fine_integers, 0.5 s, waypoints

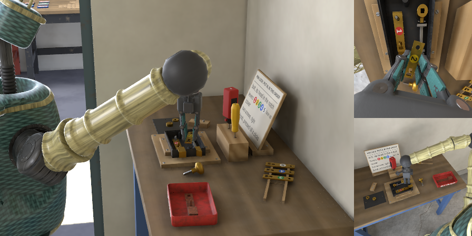R 616 -164 92, 0 -1 -100, 75 -66 1, 24. Base. Camera -382 -1690 852, 49 79 -36, 85 -53 0
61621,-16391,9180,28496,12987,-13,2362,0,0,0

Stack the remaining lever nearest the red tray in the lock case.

60680,-9407,7156,26118,17370,8,1698,-2,2,0
